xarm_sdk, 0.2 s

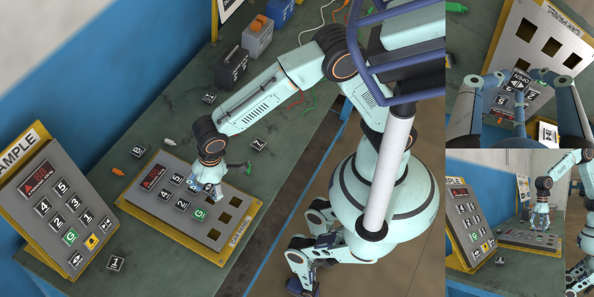R 339 355 93, 1 0 -100, 3 100 0, 39, tips 0 -27 146, 24 13 146, -25 13 146. Base. Camera -20 957 1263, 28 -51 -81, -87 -50 2
arm.set_servo_cartesian([339.3, 355.3, 93.4, -179.7, 0.5, 178.2])
arm.set_gripper_position(232)
arm.move_thumb(0.0, -26.5, 145.7)
arm.move_index(23.9, 13.4, 146.3)
arm.move_middle(-24.9, 13.0, 146.3)
base.move(0.0, 0.0, 0.0)

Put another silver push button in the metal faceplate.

arm.set_servo_cartesian([302.7, 404.6, 88.4, -180.1, 0.3, 178.5])
arm.set_gripper_position(142)
arm.move_thumb(0.0, -18.7, 142.8)
arm.move_index(10.2, 7.8, 141.3)
arm.move_middle(-9.9, 8.0, 140.3)
